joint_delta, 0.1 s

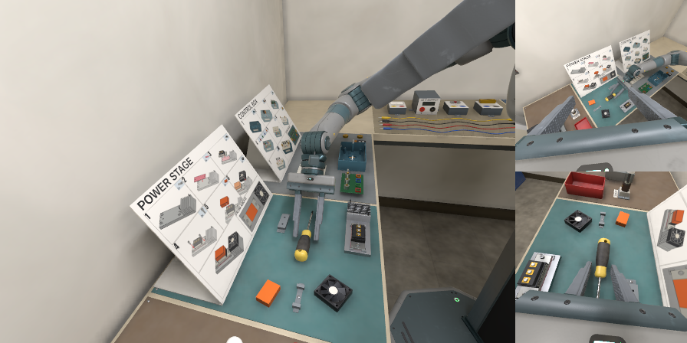R joints 47 38 -70 101 -114 49 -16, 595 -47 20, 21 61 -77, 94 -33 -1, 46. L joints 71 58 -27 125 -80 86 20, 532 228 503, 43 -61 -67, -75 -66 11, 128. Torso joints 836. Camera 679 486 556, 5 -86 -51, -99 1 -10

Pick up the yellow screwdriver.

R498500500499498498500500
